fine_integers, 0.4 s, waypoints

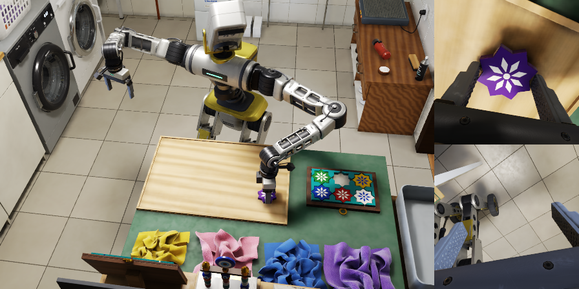R 279 -380 194, 0 0 -100, 0 -100 0, 110. L 367 370 30, 0 0 -100, 88 48 1, 67. Base. Camera 1359 761 1413, -59 -36 -72, -49 87 -3
27946,-38020,19434,-31415,21,6,11000,36656,37009,3032,16071,26961,70,6676,0,0,0

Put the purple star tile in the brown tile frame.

27947,-38021,19435,-31416,20,8,11000,36254,37359,5308,16211,26922,-60,4604,-4,-8,-2
